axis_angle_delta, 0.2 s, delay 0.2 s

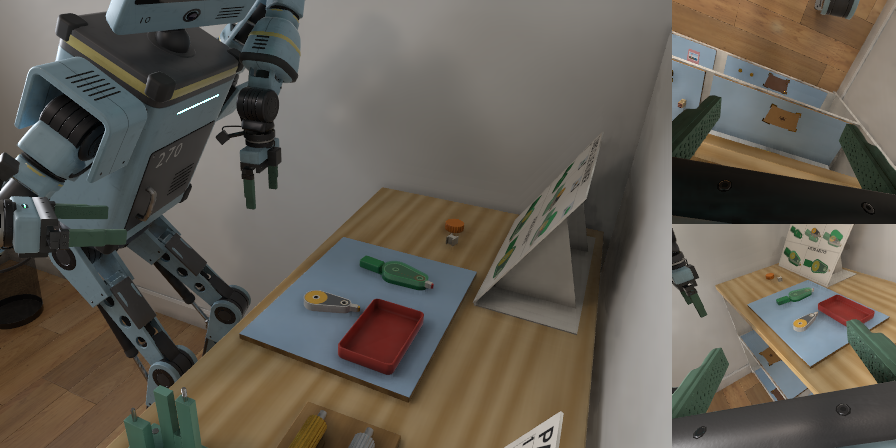R 275 -447 1054, 62 74 -25, 78 -62 10, 110. L 298 22 912, 0 0 -100, 0 100 0, 110. Base. Camera 804 -1011 1419, -27 85 -46, 95 31 2

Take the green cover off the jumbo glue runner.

right position: 0.0 0.0 0.0
left position: 0.0 0.0 0.0
base: -0.7 -4.7 0.0
